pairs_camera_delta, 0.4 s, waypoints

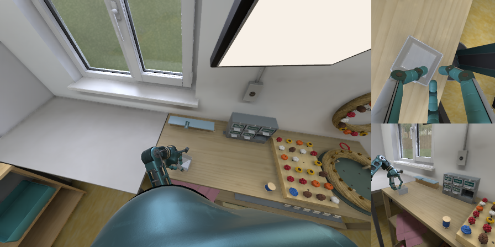R -37 243 731, 35 69 64, -36 73 -58, 28, tips 0 -22 153, 19 11 153, -20 11 153. Base. Camera 772, 0 -62 -78

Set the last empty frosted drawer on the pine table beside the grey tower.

position x=+0 y=+0 z=+0 grip=-13 thumb thumb_x=+0 thumb_y=+7 thumb_z=+0 index index_x=-6 index_y=-4 index_z=+0 middle middle_x=+6 middle_y=-4 middle_z=+0 | base forward=+0 left=+0 turn_left=+0.0
